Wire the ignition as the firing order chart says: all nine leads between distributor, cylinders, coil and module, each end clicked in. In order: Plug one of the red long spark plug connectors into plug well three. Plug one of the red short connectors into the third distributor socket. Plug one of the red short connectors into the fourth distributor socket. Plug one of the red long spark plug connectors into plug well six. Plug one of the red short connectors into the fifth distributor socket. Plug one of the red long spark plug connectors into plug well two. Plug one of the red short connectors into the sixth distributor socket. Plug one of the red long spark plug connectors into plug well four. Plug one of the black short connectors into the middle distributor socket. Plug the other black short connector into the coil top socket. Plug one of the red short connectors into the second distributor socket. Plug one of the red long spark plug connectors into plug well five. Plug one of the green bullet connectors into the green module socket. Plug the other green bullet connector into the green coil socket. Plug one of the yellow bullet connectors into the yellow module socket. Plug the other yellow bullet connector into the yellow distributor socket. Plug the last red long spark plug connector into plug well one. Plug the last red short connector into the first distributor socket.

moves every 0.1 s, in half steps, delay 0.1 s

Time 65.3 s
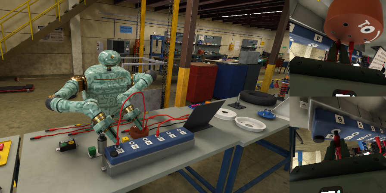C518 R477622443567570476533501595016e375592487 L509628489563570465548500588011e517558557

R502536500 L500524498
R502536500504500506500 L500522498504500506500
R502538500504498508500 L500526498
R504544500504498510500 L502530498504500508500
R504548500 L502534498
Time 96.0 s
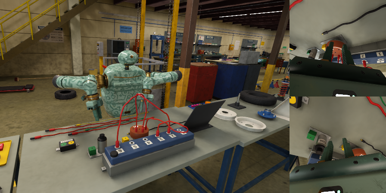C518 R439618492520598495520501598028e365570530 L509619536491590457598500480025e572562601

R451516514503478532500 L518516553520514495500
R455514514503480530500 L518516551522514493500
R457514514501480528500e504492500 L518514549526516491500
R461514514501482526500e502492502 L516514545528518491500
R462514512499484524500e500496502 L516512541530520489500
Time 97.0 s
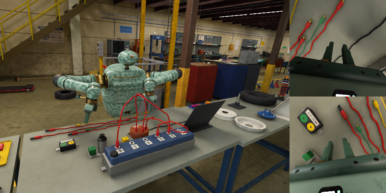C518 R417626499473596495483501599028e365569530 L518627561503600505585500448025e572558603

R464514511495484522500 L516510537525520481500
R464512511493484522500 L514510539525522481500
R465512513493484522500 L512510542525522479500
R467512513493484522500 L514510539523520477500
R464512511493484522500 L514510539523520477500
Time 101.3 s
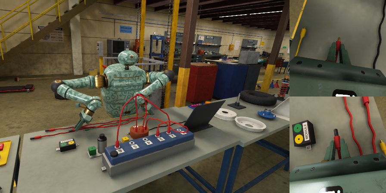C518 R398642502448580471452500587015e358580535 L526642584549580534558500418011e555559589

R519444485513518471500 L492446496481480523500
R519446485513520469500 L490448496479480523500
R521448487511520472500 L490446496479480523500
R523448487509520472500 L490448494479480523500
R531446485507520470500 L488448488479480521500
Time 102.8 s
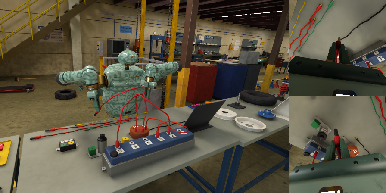C518 R444599485521598500501499600015e375563525 L512599554491598481590500456011e571545611

R603478470495518468500 L469488421468484511500
R607488470495518466500 L469502419468482511500
R607496470493518466500 L467510417468482511500
R607498468493518468500e541506484 L467514417466484509500
R607500468491518468500 L467514419466484507500
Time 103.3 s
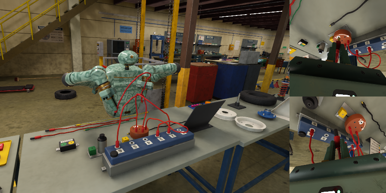C518 R473593477548587492517500598015e387564519 L504597532486588454596500471011e567548603

R603504470491518470500 L469518423470486507500
R595516472491514474500 L473528425474488505500
R583530475491510480500 L479540431480490505500
R569548479494506488500 L484554439488494502500
R557562484 L488564446494498500500
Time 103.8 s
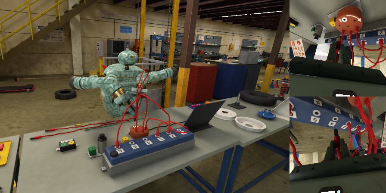C518 R500596469566572479531499595015e400568515 L496603511488573432599501484011e559556593

R547568484 L490568454
R539566486498502500500 L492566460
R528556491 L493556472
R516544495 L495542484
R506528500 L498526494
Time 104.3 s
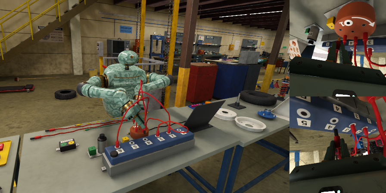C518 R512612465567570477532500595015e412576513 L494620498489571431599501485011e553569585

R500514502 L498514500
R498504502 L498506502
hold
hold
hold
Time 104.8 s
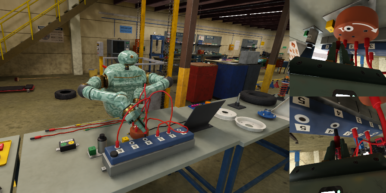C518 R513616465567570477532500595015e413578513 L494624497489571430599500485011e552572584

hold
hold
hold
hold
hold
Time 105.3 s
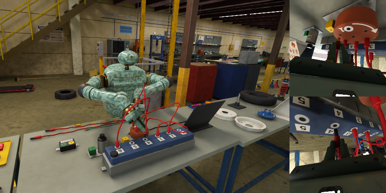C518 R513617465567570477532500595015e413578513 L494624497489571430599500484011e552572584

hold
hold
hold
hold
hold
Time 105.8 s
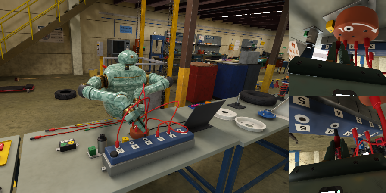C518 R513617465567570477532500595015e413578513 L494624497489571430599500484011e552572584

R502506502e504496500 L502502500498500500500
R502514502 L502506498
R502514500 L502510500
R500514500 L500512502
R500514502 L500514502
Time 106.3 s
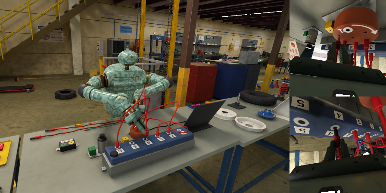C518 R513619465567570477532500595015e413578513 L494625497489570430599500485011e552573584

R498514502 L500514500
R498510502
L500504502
hold
hold
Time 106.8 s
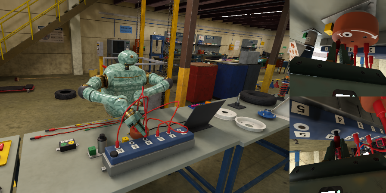C518 R513622465567570477532500595015e413580513 L494628497489570430599500484011e552575584

hold
R500510502 L500508500
R500522502502500502500 L500514500502500500500
R500530500502500504500 L500518500504500500500
R502536500 L500522498
R502532502502498506500 L500520498506500498500
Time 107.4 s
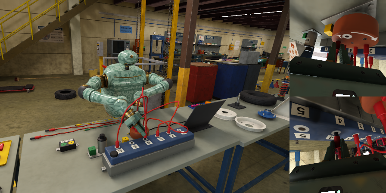C518 R513624465567570476533500594015e413581513 L494629497489570430599500485011e552576584

R502540500504498508500 L500524498
R502546500506498510500 L500530498508500500500
R504550500 L500532496
R502554500506500510500 L500536496
R502554500
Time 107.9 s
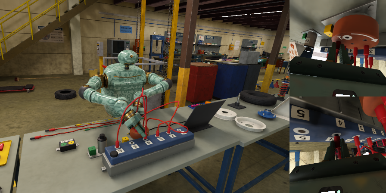C518 R513624465567570476533501595015e414582513 L494630497489570429599500485011e551577583

R502530500504498506500 L500526498
R500518502502498504500 L502516498506500500500
R500516502 L500514500504500500500
hold
hold
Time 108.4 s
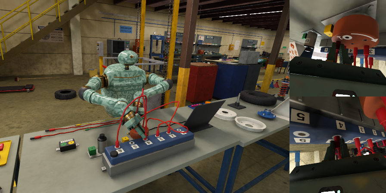C518 R513626464567570476533500594015e413583512 L494630497489570429599500485011e552577583

R500506502502498502500 L500504500502500500500
R500498502502498500500 L500498500
R500496502 L500496502500500500500
R500496502500500500500
hold
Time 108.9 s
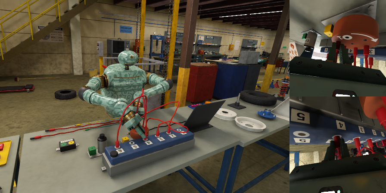C518 R513626464567571478532500595015e413583512 L494630497489570430599500485011e552577584

hold
R500496502500500500513 L500496502500500500514
hold
L500498502
hold
hold
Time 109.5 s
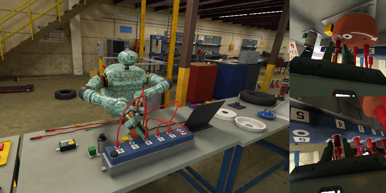C518 R513625465567571477532500595028e413582513 L494629497489570430599500485025e552576584

hold
R498498502
R496496502 L500496506
R490490504 L500490512
R478476509e474480501 L503476522e514476509
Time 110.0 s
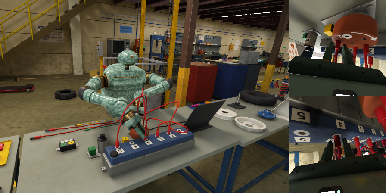C518 R513625465567571478532500595028e413582513 L494628498489570430599500485025e552576584

R467460513 L505462534e523466517
R455444518 L508446550e529454525
R445436522500498502500 L512438560502502500500
R441438528502496506500 L522444561506504498500
R443446534504492512500 L536460561512506498500
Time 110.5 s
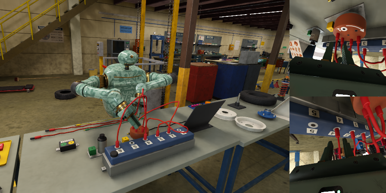C518 R501612469567571478532500595028e402575514 L497616510489571430599500484025e559566589

R448462540507484518500 L552482558520510497500
R452474546507480524500 L566500555526514495500
R454482550507478528500 L572510551528518493500
R454486552505478530500 L576514551530518491500
R452486552505476532500 L578516551530516491500
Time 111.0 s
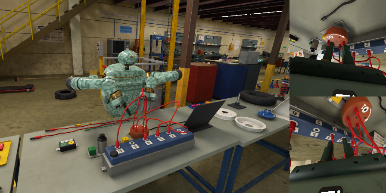C518 R487603481554584491516500599028e393568516 L513613524485584447596500472025e572560602

R452486550505476532500 L576516551530516491500
R454486552503476532500e500464508 L578518551530518489500
R456486552501478532500 L578518551529518487500
R454484552499476532500 L578516551529518487500
R454486552499476532500 L578518551529518485500
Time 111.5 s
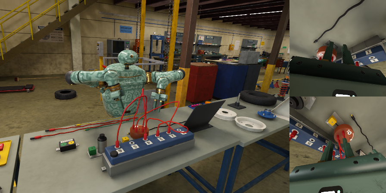C518 R475599494529596501495500600028e392560519 L534618538488596473590500457025e580561612

R456488550497476532500 L578518551527516485500
R460490548495478530500 L578516551527516485500
R472498543495478530500 L578516551527518483500
R485510537493476530500 L578516549525518481500
R505528526491476530500 L578516549525516481500
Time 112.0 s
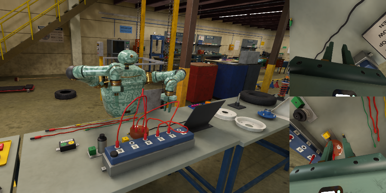C518 R465598506501600500474500597028e393552521 L555622552499600499582500443025e583561618

R521540519491478530500 L578516549525516481500
R529546515491478528500 L578516549523518479500
R533550513489478526500 L576516549523518479500
R533550515485478527500 L576516549523516479500
R533550515485478527500 L576516549523516477500
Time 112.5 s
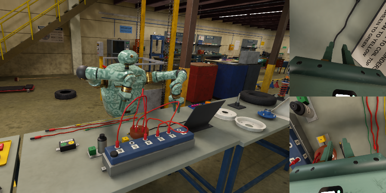C518 R471610511476596488454500589028e410550519 L575627565518596519572500431025e585561622

R535550513485476525500 L578516549521518477500
R535550513483476525500 L576514549519518477500
R533550515481478523500 L574514549519518475500
R533550515481478521500 L572516547519516475500
R533550513481478521500 L570518545517516475500
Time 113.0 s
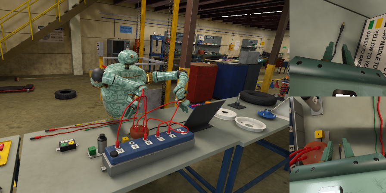C518 R480624514459584466436500577028e433554520 L596631578542585532560500420025e588564628

R531552513481480519500 L568520545515516475500
R527552513485482515500 L558524538511514480500
R518548509488486510500 L541526528509510486500
R510538506492492506500 L523524517506506492500
R504524504496496502500 L510518508502502494500
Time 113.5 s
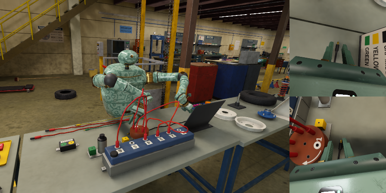C518 R487638517454572448424499565028e451562525 L612638588560572535550500413025e591570634

R500512502 L502510502
R498504500500500500500
hold
R500498502 L500498502
R500500502500500500505 L500500502
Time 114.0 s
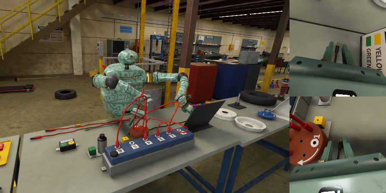C518 R487640517454571446424500565028e453565526 L612640588562571535549500413025e592571634

R498510502 L500510500
R496522500 L502524496
R498536500 L504536494500500502500
R498544502 L504544496
R498540502 L502540498
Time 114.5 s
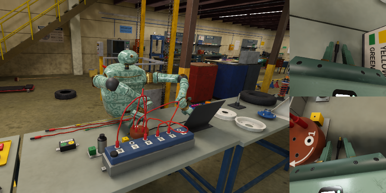C518 R487646517454571446424499565033e454568526 L613646588561571535550500413025e592574632

R498530500 L500530500
R498518500500498498500 L498518500
R498510502 L498510502
R500506502 L498504502
R500502502
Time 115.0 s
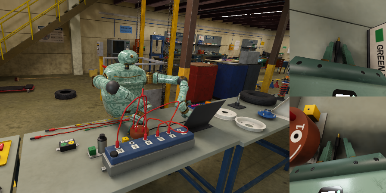C518 R487653517455571446423500564033e455574525 L614652587561571535549500413026e591579631

hold
hold
R500500500500500500467 L500502502500498502475
hold
hold
R500500500
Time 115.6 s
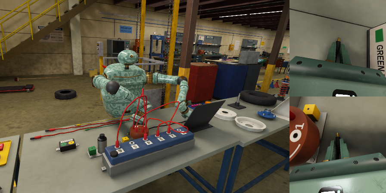C518 R487653517455571446423500564013e455574525 L614652587561571535550500413012e591579630

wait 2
R498494502 L498496504
R498486504 L498488504
R496466508502500498500 L496466506
R492444512 L494444508498500502500
R491426516504500498500e480442499 L492426510498500504500
